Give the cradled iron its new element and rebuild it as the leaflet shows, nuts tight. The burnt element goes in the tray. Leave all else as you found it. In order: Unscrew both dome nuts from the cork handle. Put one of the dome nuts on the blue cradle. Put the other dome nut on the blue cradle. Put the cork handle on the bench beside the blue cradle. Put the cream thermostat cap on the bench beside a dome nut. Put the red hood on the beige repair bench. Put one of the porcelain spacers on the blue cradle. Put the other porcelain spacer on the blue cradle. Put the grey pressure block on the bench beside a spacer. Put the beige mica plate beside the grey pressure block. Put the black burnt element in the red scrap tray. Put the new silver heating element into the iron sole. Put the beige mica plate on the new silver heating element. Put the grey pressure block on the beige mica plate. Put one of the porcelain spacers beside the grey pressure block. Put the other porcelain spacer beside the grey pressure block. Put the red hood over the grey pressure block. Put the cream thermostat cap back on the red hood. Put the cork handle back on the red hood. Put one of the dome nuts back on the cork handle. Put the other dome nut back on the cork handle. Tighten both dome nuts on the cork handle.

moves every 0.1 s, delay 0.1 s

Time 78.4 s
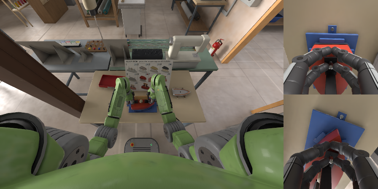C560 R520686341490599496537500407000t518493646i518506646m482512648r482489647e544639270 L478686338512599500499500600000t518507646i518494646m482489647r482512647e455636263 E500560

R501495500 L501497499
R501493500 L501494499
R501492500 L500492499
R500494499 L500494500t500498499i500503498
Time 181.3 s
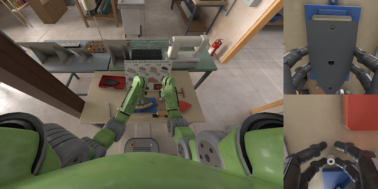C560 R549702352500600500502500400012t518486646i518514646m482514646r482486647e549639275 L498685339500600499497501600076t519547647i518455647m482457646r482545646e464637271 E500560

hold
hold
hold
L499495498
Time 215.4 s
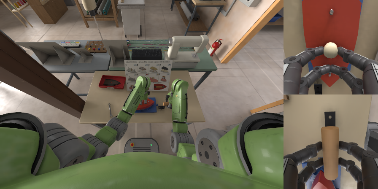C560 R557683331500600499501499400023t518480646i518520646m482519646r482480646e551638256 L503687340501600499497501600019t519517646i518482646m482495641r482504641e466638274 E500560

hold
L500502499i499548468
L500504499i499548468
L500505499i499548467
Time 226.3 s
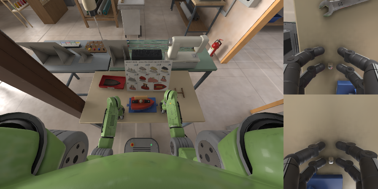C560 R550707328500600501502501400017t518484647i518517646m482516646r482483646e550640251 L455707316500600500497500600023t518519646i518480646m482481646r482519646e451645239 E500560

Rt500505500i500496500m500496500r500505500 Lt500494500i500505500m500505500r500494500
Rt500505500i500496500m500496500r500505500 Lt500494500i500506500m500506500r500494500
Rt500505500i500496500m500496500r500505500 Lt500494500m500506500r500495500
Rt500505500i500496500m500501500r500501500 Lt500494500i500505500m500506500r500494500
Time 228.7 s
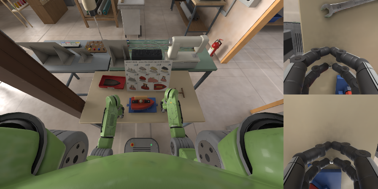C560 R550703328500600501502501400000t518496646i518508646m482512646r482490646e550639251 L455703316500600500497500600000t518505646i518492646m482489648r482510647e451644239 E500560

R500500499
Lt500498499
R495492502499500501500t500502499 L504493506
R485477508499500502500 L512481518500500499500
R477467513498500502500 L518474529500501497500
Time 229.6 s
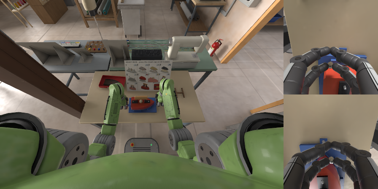C560 R536687336496600497502497400000t518495646i518508646m482512646r482490646e548634260 L465690332504600500497500600000t518505646i518492646m482489648r482510647e452642254 E500560

R466493510498500502500 L526485519
R472497504 L525491509
R479498500 L520495502
R487499498 L513499499500500499500
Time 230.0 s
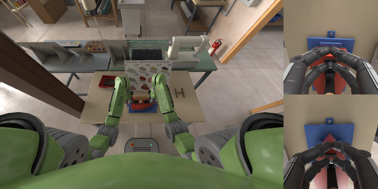C560 R523685340494600494502494400000t518495646i518508646m482512646r482490646e544632269 L475684339506600500497500600000t518505646i518492646m482489648r482510647e455639265 E500560

hold
hold
hold
hold
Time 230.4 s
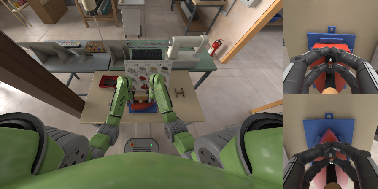C560 R520685340494600494502494400000t518495646i518508646m482512646r482490646e544632270 L478684339507600500497500600000t518505646i518492646m482489648r482510647e456639266 E500560

L500499499
hold
R500500499
R500503499500499501500 L500503499498501500500
R500505499 L501505499496501500500
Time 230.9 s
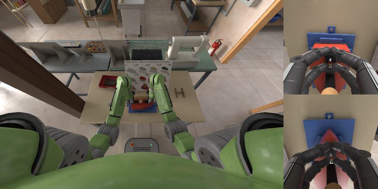C560 R520685340494600494502495400000t518495646i518508646m482512646r482490646e544632270 L478684339507600500497500600000t518505646i518492646m482489648r482510647e456639266 E500560

R500505499 L500505499
R500504499 L500504500
R500503499 L500503499
R500502499 L501502499
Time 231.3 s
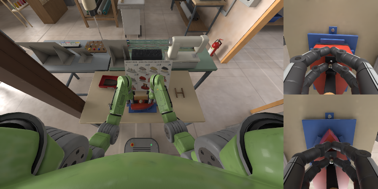C560 R520687340493600494503494400000t518495646i518508646m482512646r482490646e544633269 L478687339507600496498504600000t518505646i518492646m482489648r482510647e456639267 E500560

hold
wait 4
L501500498
hold
hold
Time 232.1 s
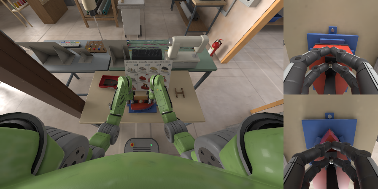C560 R520688340493600494503494400000t518495646i518508646m482512646r482490646e544633269 L478687339507600496498504600000t518505646i518492646m482489647r482511647e456639268 E500560

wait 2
L501499499
R500500496502515501500 L501500501501514498500
R499502491505538502500 L501502504503536495500
R498502489505552502500 L502502506502551495500
R496501489503556501500 L504501507501556497500
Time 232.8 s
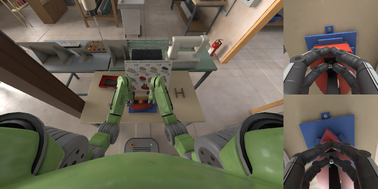C560 R520688339491600500478498402000t518495646i518508646m482512646r482490646e545636265 L478688340509599496522502598000t518505646i518492646m482489647r482511647e456639268 E500560

R495501492501548500500 L505501506500548499500
R496501495500534500500 L505501503500534500500
R497500497499519500500t500501499i500498499m500497499r500505499 L503500501501519500500t500500499i500502499m500506498r500494498
R499500498t500495500i500503500m500500499r500501500 Lt500505500i500497500m500502499r500499499
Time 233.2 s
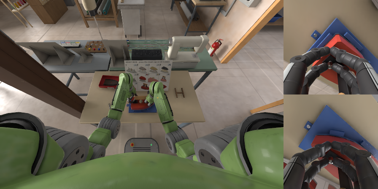C560 R518688336493599509421500438000t518495646i518508646m482511646r482489646e546640258 L480688343507599490578501562000t518505646i518492646m482488647r482510647e458635274 E500560

Rt500490500i500508500m500503500r500497500 Lt500510500i500493500m500498499r500504499
R500499499500499500500t500489501i500509501m500504501r500496500 L500499499t500510500i500492501m500497499r500505499
R502499501500484500500t500493501i500506501m500504502r500496500 L498499497500484500500m500496499r500506500
R504499505500460500500m500504501 L496499494500460500500m500497500
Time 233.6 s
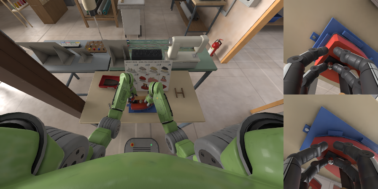C560 R518688336494599509418500443012t518486646i518514646m482513646r482486647e546640258 L480688343507599490582500557011t518514646i518486646m482487647r482512646e458635274 E500560

R505499507500444500500m500502500r500499500 L495499491500444500500i500499500m500499500
R504499508501440500500 L495500490500440500500t500499500r500500501
R502499509501440500500t500501500i500499500m500499500 L497500489500440500500t500499501i500501500r500499500
R500499509500440500500m500499500 L500500489500440500500r500499500
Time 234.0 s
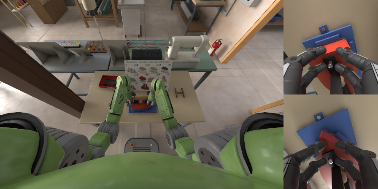C560 R520688339490599502475500403017t518483647i518516647m482516647r482484647e545637263 L478688340511599497524500597016t518516646i518484647m482484646r482516647e456639267 E500560

R498499509500439500500 L503499490500439500500
R496499508500440500500 L505499490500440500500
R495499506501448501500 L505500492499448500500
R496500503501462501500 L504501495499462500500
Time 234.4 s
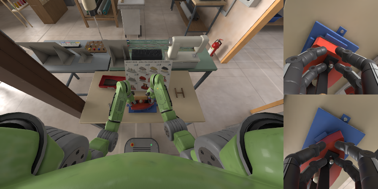C560 R519688343492599493560499420015t518484647i518515647m482515647r482484647e543632273 L479688336509599508440500580015t518515647i518485647m482484646r482516647e455643259 E500560

R498500501500478500500 L503500497500478500500
R499499500500491500500 L502500498500491500500
hold
hold
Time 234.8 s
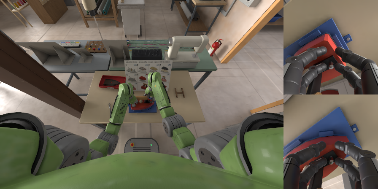C560 R518688344494599490585499448015t518484647i518515647m482515647r482484647e542629276 L480688335506599510415500552015t518515647i518485647m482484646r482516647e455644257 E500560

Rr500501500
L499500499
Rt500503500i500497500m500497500r500503500 Lt500496500i500503500m500502501r500497500
Rt500505500i500495500m500495500r500505500 L499500499t500494500i500505500m500504500r500495500
Rt500505500i500494500m500495500r500506500 Lt500494500i500505500m500505500r500495500
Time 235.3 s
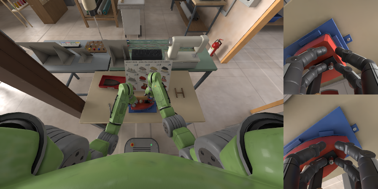C560 R518688344494599490585500448014t518485647i518515647m482515647r482485647e542629275 L480688335506599510415500552013t518514647i518485647m482484647r482515647e455644257 E500560

Rt500505500i500494500m500499500r500506500 Lt500494500i500505500m500506500r500494500
Rt500505500i500494500r500506500 Lt500494500i500505500m500505500r500499500
Rt500505500i500494500m500500499r500502499 Li500505500m500501500r500500499
R501500498500504500500t500503499i500495498m500493498r500507497 L500499500500504500500t500498499i500502499m500504498r500496498
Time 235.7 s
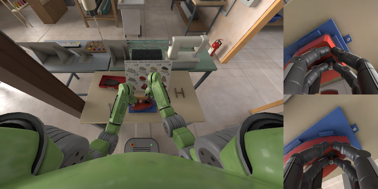C560 R518688344494599490585500447000t518492647i518508647m482513647r482489648e542629275 L480688335506599510415500552000t518506647i518491647m482488648r482512648e455644257 E500560

R504500496500525500500t500512493i500481489m500478490r500522489 L497500502500525500500t500491495i500513493m500515493r500483493
R506500493500547499500t500516490i500476485m500473486r500527485 L494500505500547500500t500497497i500505497m500507497r500491497
R506500491501558499500t500509495i500487493m500484493r500517492 L495499507500558500500t500497499r500492498
R504500489500560500500t500500499i500498498m500495498r500507497 L496499508501560500500
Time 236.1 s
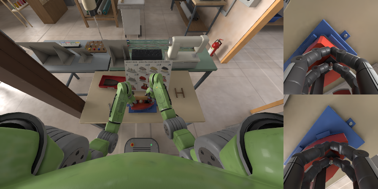C560 R519688343492599493561499421000t518494646i518505646m482511646r482490647e543632272 L479689336509599507438501579000t518505646i518493646m482489647r482511647e455643259 E500560

R502499489500560500500i500499499r500506498 L498499509501561500500t500497499
R499500489500560500500t500500499i500499499 L501499509500561500500
R497500489500560500500 L503499509500560500500
R495500490499559500500 L505499508501558500500i500503498
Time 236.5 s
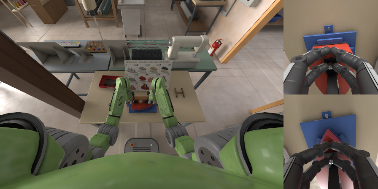C560 R520688339489599503478500402000t518492645i518506646m482512646r482489647e545638263 L478688340511599497522501597000t518505647i518492646m482489647r482511647e456639268 E500560

R495500492499547500500i500498499 L505499505501547500500t500498498r500493497
R496500495500532500500 L504499503500533500500
R498500497500517500500t500499500i500501500m500497499r500505498 L502499501500517500500t500501499i500501499m500505498r500496498
Rt500495501i500506501m500501500r500499499 Lt500507501i500495501m500500499r500501499
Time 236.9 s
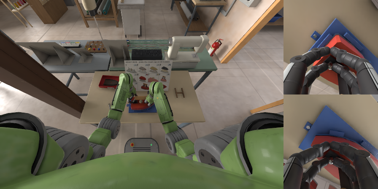C560 R518688336494599509420500439000t518492645i518506645m482511646r482489647e546640258 L480688343507599490580501561000t518505646i518492646m482488647r482511647e458635274 E500560

R500499499t500493501i500510501m500504500r500496499 Lt500510501i500492501m500497499r500504499
R500499500500495500500i500508501r500496499 L499498498501495500500m500496500r500505500
R503499502500474500500m500504500r500496499 L497498496501475500500
R505499505500453500500r500498500 L495499493500453500500r500503500
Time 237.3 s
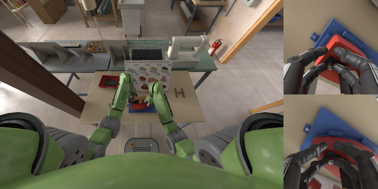C560 R518688336494599509419500441012t518486646i518514646m482514646r482486646e546640258 L480688343507599490581500559012t518514647i518486646m482486646r482514646e458635274 E500560

R505499508500442500500m500501500 L495500490500442500500r500501500
R503499509500440500500 L496500489500439500500
R501499509500439500500 L498500489500439500500
R499499509500439500500 L501500489500440499500
